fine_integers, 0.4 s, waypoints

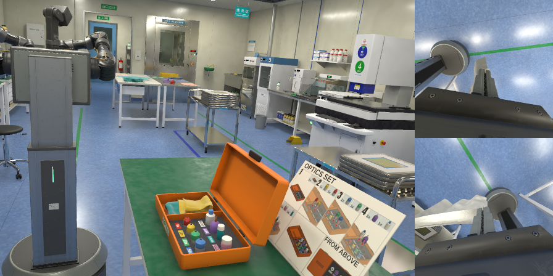R 475 -21 278, 0 1 -100, -38 -93 -1, 3. L 553 174 268, 0 0 -100, 93 -38 0, 3. Base. Camera -1871 -119 607, 90 -36 -25, -35 -93 9
47507,-2082,27785,-30756,6051,-8,252,55317,17360,26766,26061,17503,-65,305,0,0,0

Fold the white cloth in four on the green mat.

47282,-2160,27854,-30822,6006,-20,0,55206,17559,26871,26047,17546,26,482,-11829,65,-108
